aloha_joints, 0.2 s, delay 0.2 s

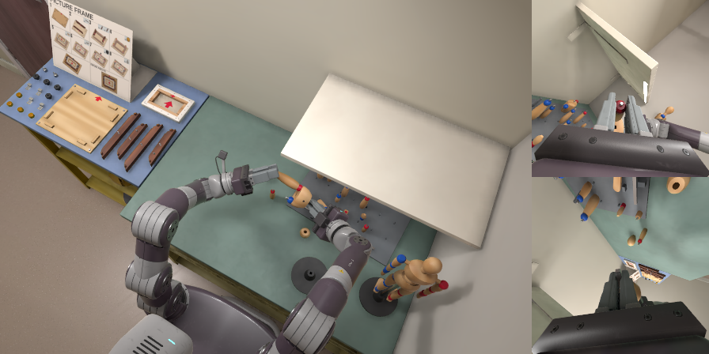R joints 9 1 22 102 -104 -55 26, 501 -75 221, 47 73 -49, -81 15 -56, 8. L joints 8 9 18 118 -57 -84 -110, 508 64 302, 62 -75 23, -69 -37 63, 20. Torso joints 564. Base. Camera 57 -154 1284, 39 21 -90, 49 -87 0
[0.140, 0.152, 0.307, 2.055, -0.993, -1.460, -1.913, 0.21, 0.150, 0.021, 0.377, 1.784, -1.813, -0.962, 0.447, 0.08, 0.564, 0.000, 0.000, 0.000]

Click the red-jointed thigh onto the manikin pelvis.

[0.148, 0.150, 0.307, 2.055, -0.998, -1.463, -1.909, 0.00, 0.152, 0.016, 0.377, 1.788, -1.812, -0.955, 0.447, 0.00, 0.564, 0.000, 0.000, 0.000]
